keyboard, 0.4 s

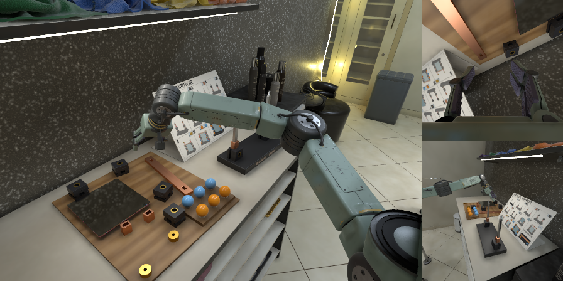R -207 464 781, -38 80 46, -90 -20 -39, 72. Base. Camera 625, 1 50 87, 100 -1 0

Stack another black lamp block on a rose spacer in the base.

> a79 f59 s1 i8 q10 l7
